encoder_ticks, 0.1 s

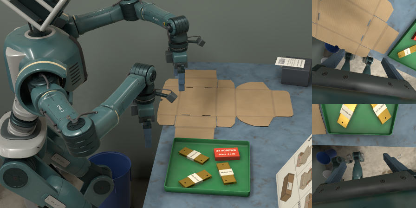R joints 94 72 -82 127 -82 98 -124, 347 -284 137, 0 0 -100, 0 -100 0, 110. L joints 102 11 -91 76 -79 93 -114, 492 1 165, 0 0 -100, 0 -100 0, 110. Torso joints 313. Base. Camera 266 -1644 1040, 7 86 -51, 99 -11 -4
3118,2867,1111,3495,1115,3167,636,110,3206,2169,1008,2918,1149,3111,751,110,313,0,0,2048

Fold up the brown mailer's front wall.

3118,2867,1111,3496,1115,3167,637,110,3206,2170,1008,2919,1149,3111,751,110,313,5,7,2046
